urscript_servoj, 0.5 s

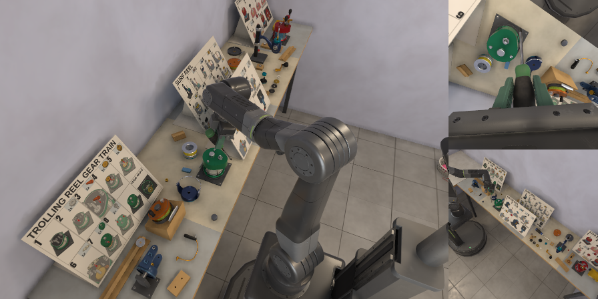R joints 32 14 85 13 74 -68, 418 -242 1068, 22 11 -97, -55 83 -3, 32. Torso joints 394. Base. Camera 144 358 1822, 24 -59 -77, -92 -39 0
servoj([0.5551, 0.2478, 1.4750, 0.2205, 1.2973, -1.1897])
rq_move(181)
set_torso([0.394])
set_base([0.000, 0.000, 0.0000])

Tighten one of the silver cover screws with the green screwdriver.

servoj([0.7422, 0.3383, 1.4046, 0.6694, 1.2617, -1.4476])
rq_move(204)
